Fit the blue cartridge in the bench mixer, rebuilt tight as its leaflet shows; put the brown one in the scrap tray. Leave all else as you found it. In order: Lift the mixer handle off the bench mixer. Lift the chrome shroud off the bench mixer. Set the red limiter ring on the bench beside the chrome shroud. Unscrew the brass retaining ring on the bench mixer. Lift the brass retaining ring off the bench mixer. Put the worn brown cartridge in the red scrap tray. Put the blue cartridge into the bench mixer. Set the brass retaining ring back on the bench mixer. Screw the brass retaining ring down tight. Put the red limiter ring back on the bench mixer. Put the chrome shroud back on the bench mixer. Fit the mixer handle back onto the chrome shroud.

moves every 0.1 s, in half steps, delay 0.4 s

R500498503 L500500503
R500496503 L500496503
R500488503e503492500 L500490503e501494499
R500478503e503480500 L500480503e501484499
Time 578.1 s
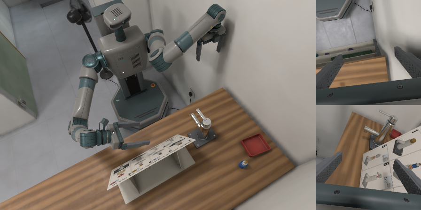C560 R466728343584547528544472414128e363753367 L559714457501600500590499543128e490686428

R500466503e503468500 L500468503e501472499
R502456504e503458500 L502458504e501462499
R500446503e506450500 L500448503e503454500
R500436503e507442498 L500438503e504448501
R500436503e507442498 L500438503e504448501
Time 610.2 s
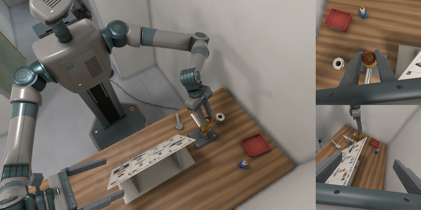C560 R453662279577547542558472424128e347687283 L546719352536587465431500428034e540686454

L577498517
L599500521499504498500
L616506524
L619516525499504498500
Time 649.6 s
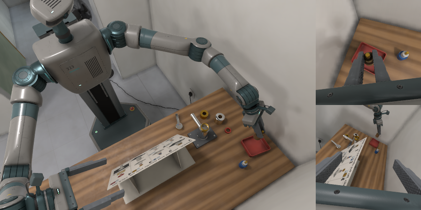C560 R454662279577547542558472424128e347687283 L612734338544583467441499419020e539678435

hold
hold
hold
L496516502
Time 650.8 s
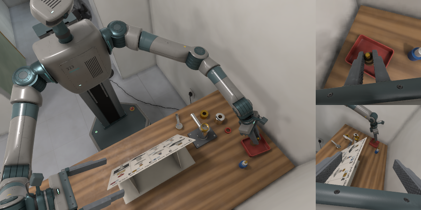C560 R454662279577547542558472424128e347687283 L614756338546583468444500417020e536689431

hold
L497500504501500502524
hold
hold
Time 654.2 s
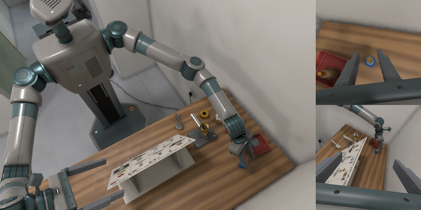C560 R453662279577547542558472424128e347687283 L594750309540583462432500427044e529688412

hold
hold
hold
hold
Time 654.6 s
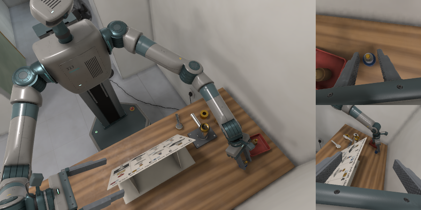C560 R453662279577547542558472424128e347687283 L594760309541583461431500428044e527693411

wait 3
L497496504500500500460
L497496504500500500460
L499496503500500500471
hold
L499484503
L497464504
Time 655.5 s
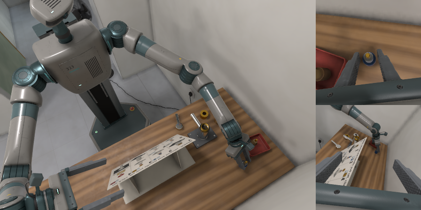C560 R453662279577547542558472424128e347687283 L594761309541583461431500428029e527693411

L497434504
L495404504
L495384503
L495370503
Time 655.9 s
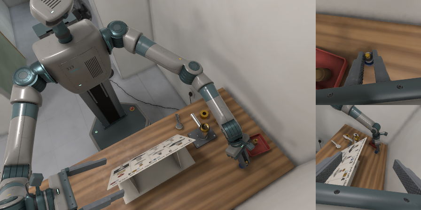C560 R453662279577547542558472424128e347687283 L594761309541583461431500428020e527693411

L486372513
L472378525
L451398546
L431424564e534466579
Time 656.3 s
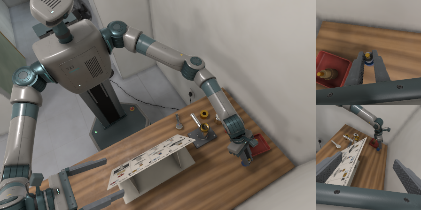C560 R453662279577547542559472424128e347687283 L594747309541583461431500428020e530686413

L416454580e533480593
L406478587e528496595
L402494591e523504593
L399500590
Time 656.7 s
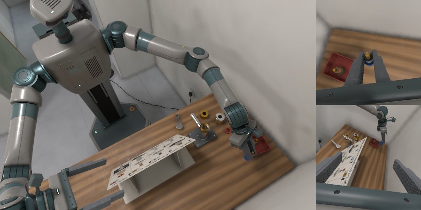C560 R453662279577547542558472424128e347687283 L590727312541583461431500428020e534677419

L399502590
L399502590
L403500589
L407500584
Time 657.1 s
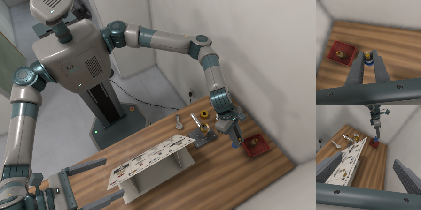C560 R453662279577547542559472424128e347687283 L576720326542582461431500428020e540675437

L418500575
L435502558
L456502539
L476502520501502502500
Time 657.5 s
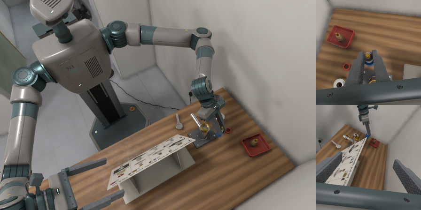C560 R453662279577547542559472424128e347687283 L559720341541582461431500428020e542676451

hold
hold
hold
hold
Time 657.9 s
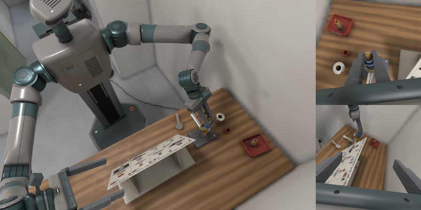C560 R453662279577547542558472424128e347687283 L548721351541582461431500428020e542676459

hold
hold
L497498499
hold
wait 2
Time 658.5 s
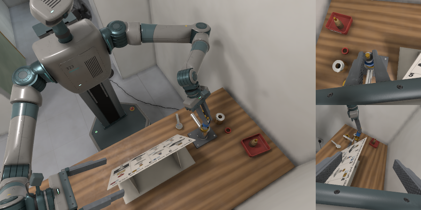C560 R453662279577547542558472424128e347687283 L547721352540583461430500428020e542676460

L498514501
L498528501
L498540501e498512496
L498540501
L499538503
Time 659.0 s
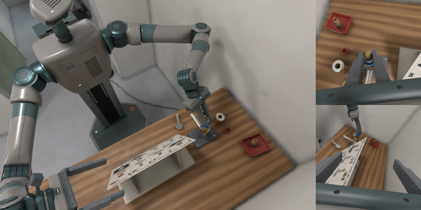C560 R453662279577547542558472424128e347687283 L547721352540583461430500428020e542676460

L497534504
L496522502
L498510501
hold
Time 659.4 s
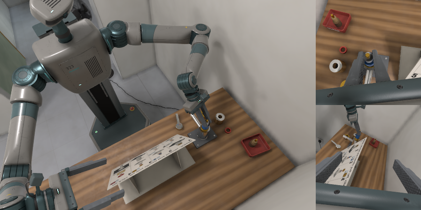C560 R454662279577547542558472424128e347687283 L547728352540583461430500428020e542678460

hold
hold
L496498502500500500524
hold
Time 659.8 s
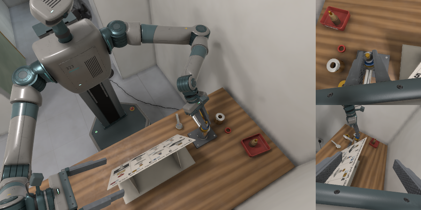C560 R453662279577547542558472424128e347687283 L547732352540583461430500428020e541680461

hold
hold
hold
hold
L499474503503500501527
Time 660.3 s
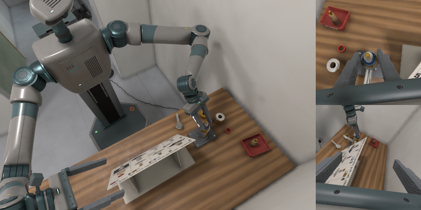C560 R453662279577547542558472424128e347687283 L546732352540583461430500428044e541680461

L500446504504498503500
L501412515509496509500
L502400532514494515500
L510420571518492520500
L518456607519492522500
L526496634520490524500
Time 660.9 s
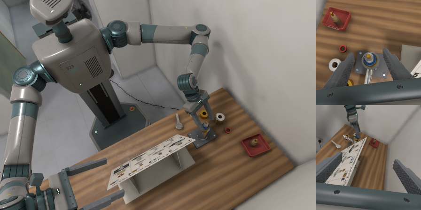C560 R454662279577547542558472424128e347687283 L547727352539584462431500428071e542679460

L526522638521490525500e492490586
L519558619524490526500e493500568
L513592591524490526500
L503620556522490527500
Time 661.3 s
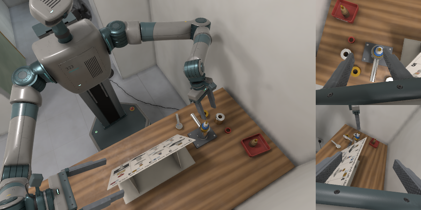C560 R453662279577547542558472424128e347687283 L549715365531591473434500425071e542671464

L497632530521490525500
L494634514518492523500
L491628509516492519500
L492604506512494516500
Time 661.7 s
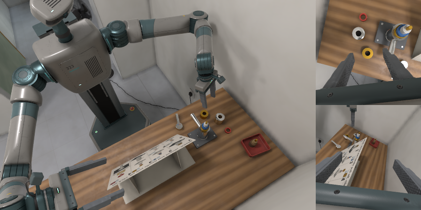C560 R453662279577547542558472424128e347687283 L552726384517597486438500421071e541671477

L494576505510496511500
L496542502505498506500
hold
hold
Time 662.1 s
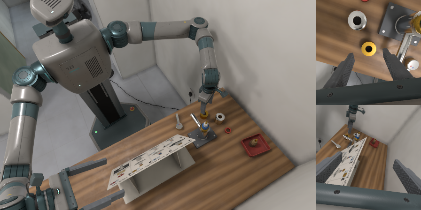C560 R454662279577547542559472424128e347687283 L552749387504600497443500418071e541678474

L496498502
hold
hold
L498516501
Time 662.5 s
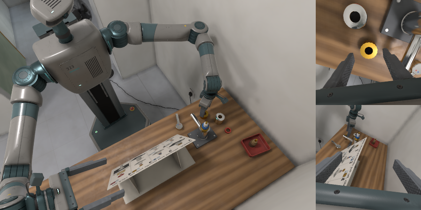C560 R454662279577547542558472424128e347687283 L551757387500600500444500417071e540682471

L498534501
L497552499
L497558499
L497552499
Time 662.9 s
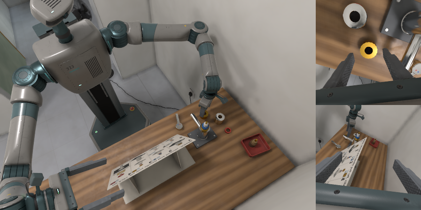C560 R453662279577547542558472424128e347687283 L551757387500600500444500417071e540682471

L498542501
L498522501
hold
hold
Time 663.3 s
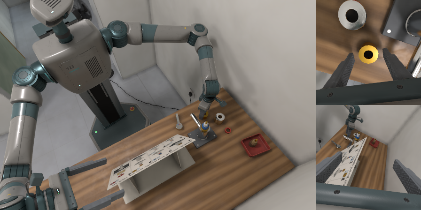C560 R454662279577547542558472424128e347687283 L551766387500600501444500417071e540685471

L498498501
hold
hold
L498498501500500500460
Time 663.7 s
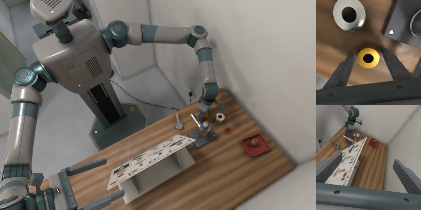C560 R454662279577547542558472424128e347687283 L551770387500600500444500417071e540688470

L498498501500500500460
L498498501500500500460
L498498501500500500490
L498484501500498500490e502488495
L498462501500494500490
L498430501499478498500
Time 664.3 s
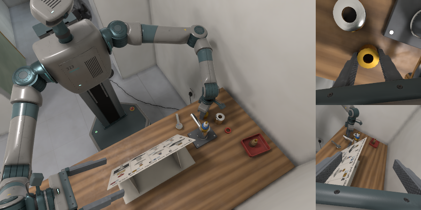C560 R454662279577547542558472424128e347687283 L551770387500600500444500417048e540688470

L496400502500458500500
L496376502500438500500
L498364501500426500500
L496362497500418500500
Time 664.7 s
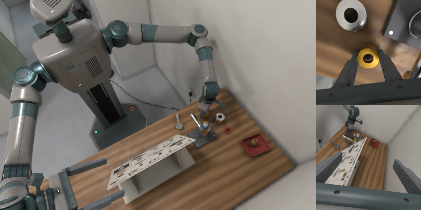C560 R454662279577547542559472424128e347687283 L551767387500600500445500416048e540686470

L496362491500414500500
L492368475500406500500
L489376454501398502500e507458437
L485396427501392502500
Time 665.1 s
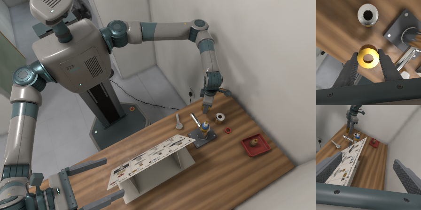C560 R454662279577547542558472424128e347687283 L551747387500600500479500402048e541680472

L479418401500392500500
L474446386502400499500
L473468380501410497500
L475484392499426498500
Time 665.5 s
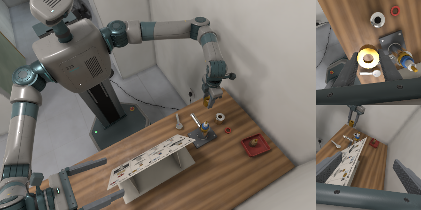C560 R454662279577547542558472424128e347687283 L550725382500600500534500406048e542673468

L481494414499444498500
L487498446497464499500
L492498473
L497498493498492501500
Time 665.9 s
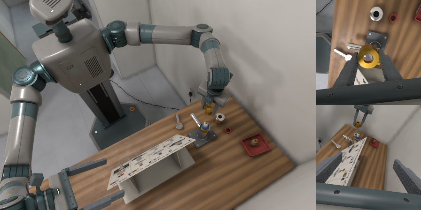C560 R454662279577547542558472424128e347687283 L547716363500600501580501440048e542669448

L498496501500498500500
hold
hold
L498516501
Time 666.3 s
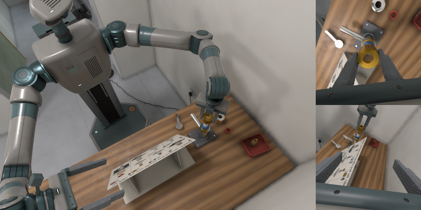C560 R453662279577547542558472424128e347687283 L545716353500600500591500458048e540668437

L498536501
L499562503
L499574503
L499572503
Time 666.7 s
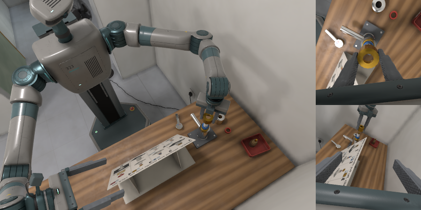C560 R453662279577547542558472424128e347687283 L545716353500600500591500459048e540668436

L498560501
L498546501
L498536501
L496530502
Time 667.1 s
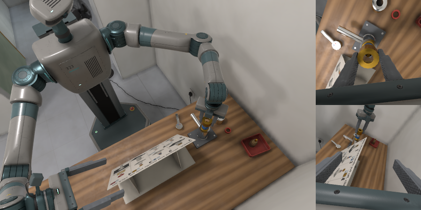C560 R453662279577547542558472424128e347687283 L545727353500600500591500459048e540673437

L496526502
L498516501
hold
L499500503
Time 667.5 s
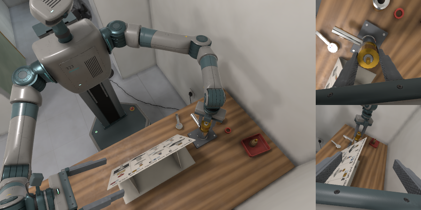C560 R453662279577547542558472424128e347687283 L545735353500600500591500459048e540677438

hold
hold
L499498503500544500500
L499498503500588500500
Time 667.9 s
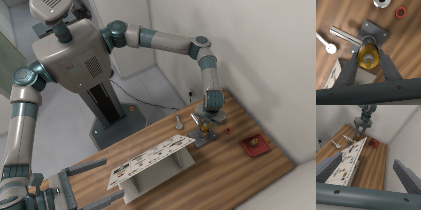C560 R453662279577547542558472424128e347687283 L545738353500600500591500459048e539679438

L499498503500622500500e500490496
L499498503500630500500
L501498502500632500500
L501498502500632500500
L501498502500632500500
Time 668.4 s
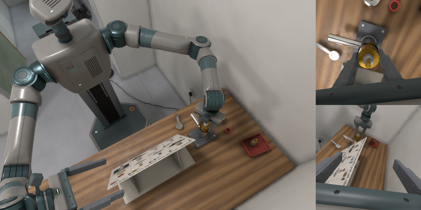C560 R453662279577547542558472424128e347687283 L545738353500600500575500434048e539679438

L501498502500634500500
L500498500500634500500
L500498500500634500500
L500498500500634500500
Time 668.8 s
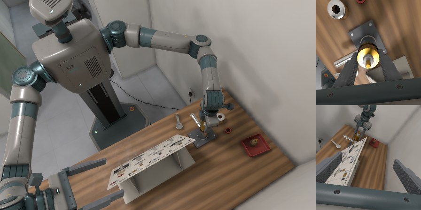C560 R453662279577547542558472424128e347687283 L545738353500600500507500400048e540677438

L500498500500634500500
L499498498500634500500e499490494
L499498498500632500500
L499498498500632500500
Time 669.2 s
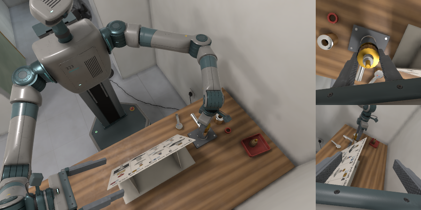C560 R453662279577547542558472424128e347687283 L545738354500600500434500425048e540677439

L499498498500634500500
L498498496500634500500
L496498497500634500500
L496498497500634500500
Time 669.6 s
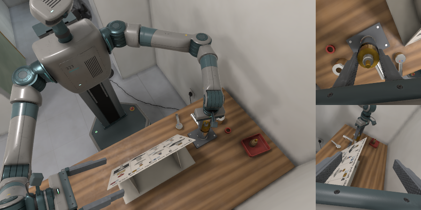C560 R453662279577547542558472424128e347687283 L545738354500600500400500493048e540675439

L496498497500634500500
L495498498500634500500
L495498498500634500500
L496498500500634500500
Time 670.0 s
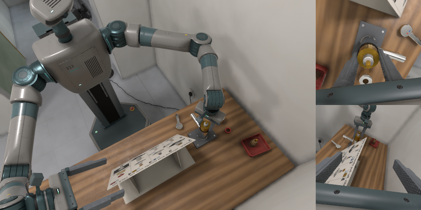C560 R454662279577547542558472424128e347687283 L545738354500600500425500566048e540675439

L496498500500634500500e498492487
L496498500500634500500
L496498500500632500500
L494500501500632500500
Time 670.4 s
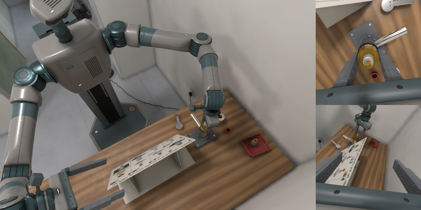C560 R454662279577547542558472424128e347687283 L545738353500600500494500600048e540674439

L496498502500626500500
L496498502500590500500
L496498502500548500500
hold
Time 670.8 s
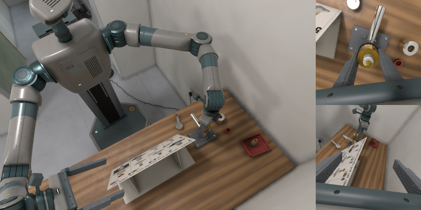C560 R453662279577547542558472424128e347687283 L545739353500600500566500575048e540673439

hold
hold
L497500504500500500511
hold
